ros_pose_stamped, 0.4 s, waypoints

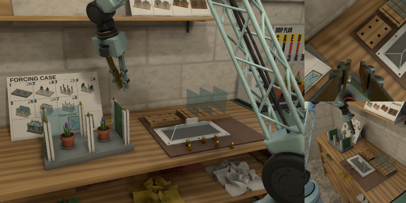R 760 -275 246, -1 -34 -94, -100 3 0, 24. Camera 74 658 550, 47 -83 -32, -87 -49 1
pose: {position: {x: 0.7604, y: -0.2753, z: 0.2458}, orientation: {x: 0.685, y: -0.708, z: 0.118, w: 0.124}}
gripper: {position: 0.0240}

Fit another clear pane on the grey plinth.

pose: {position: {x: 0.6723, y: -0.3965, z: 0.2443}, orientation: {x: 0.806, y: -0.565, z: 0.141, w: 0.101}}
